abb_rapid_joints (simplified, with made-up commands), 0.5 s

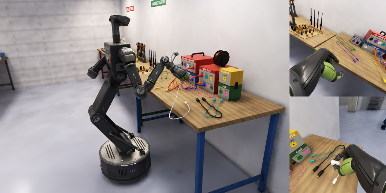R joints 4 37 19 131 9 -100 91, 429 -453 1014, 61 10 -78, 14 -99 -1, 3, tips 15 35 124, 16 59 125, 7 45 63, -10 43 56, -22 42 51. L joints -46 5 79 125 102 -73 10, 163 442 970, 54 -61 -58, -75 -67 0, 19, tips 14 -23 124, 15 -71 125, 6 -43 74, -10 -40 66, -21 -39 59. Torso joints 449. Base. Camera -385 -1796 1457, 31 89 -34, 94 -35 -5
T_ROB_R: MoveAbsJ [3.6,36.9,18.8,130.7,9.2,-99.6,90.7], v10, fine, tool0;
T_ROB_R: g_MoveTo 2.5;
T_ROB_R: Set_thumb [15.3,34.6,123.5];
T_ROB_R: Set_index [15.7,59.3,125.1];
T_ROB_R: Set_middle [6.7,44.8,62.9];
T_ROB_R: Set_ring [-10.1,42.7,55.8];
T_ROB_R: Set_little [-21.7,41.6,50.8];
T_ROB_L: MoveAbsJ [-46.4,4.8,78.5,125.2,101.6,-72.8,9.7], v10, fine, tool0;
T_ROB_L: g_MoveTo 18.9;
T_ROB_L: Set_thumb [14.4,-22.9,124.4];
T_ROB_L: Set_index [14.6,-70.8,125.1];
T_ROB_L: Set_middle [6.4,-43.0,74.1];
T_ROB_L: Set_ring [-10.1,-40.5,66.1];
T_ROB_L: Set_little [-21.3,-39.3,59.5];
Set_torso [448.9];
Set_base [0.0,0.0,0.0];

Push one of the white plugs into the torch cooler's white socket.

T_ROB_R: MoveAbsJ [13.9,37.0,9.4,129.2,-0.9,-112.1,97.4], v100, fine, tool0;
T_ROB_R: g_MoveTo 0.0;
T_ROB_R: Set_thumb [17.3,47.5,119.5];
T_ROB_R: Set_index [17.7,44.3,120.0];
T_ROB_R: Set_middle [6.7,45.8,61.9];
T_ROB_R: Set_ring [-10.2,42.9,55.4];
T_ROB_R: Set_little [-21.7,42.6,49.8];
T_ROB_L: MoveAbsJ [-46.4,4.7,78.6,125.2,101.7,-72.8,9.6], v10, fine, tool0;
T_ROB_L: Set_thumb [14.2,-23.1,124.2];
T_ROB_L: Set_index [14.4,-71.0,125.0];
T_ROB_L: Set_middle [6.3,-43.2,74.4];
T_ROB_L: Set_little [-21.0,-39.3,59.6];
Set_base [0.0,0.1,0.0];
